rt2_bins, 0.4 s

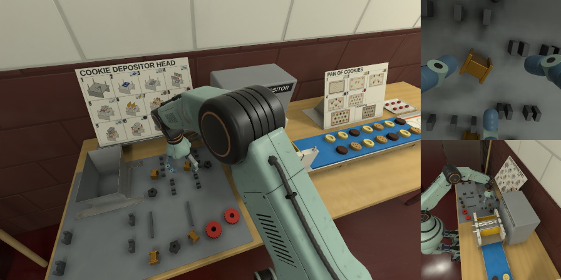R 520 154 842, -5 -13 -99, -93 37 0, 75, tips 0 -46 147, 39 23 146, -39 23 146. Base. Camera 56 186 1437, 68 -21 -70, -29 -96 0

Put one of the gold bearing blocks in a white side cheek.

0 128 128 115 128 128 128 119 128 128 128 128 128 128 128 128 128 128 128 128
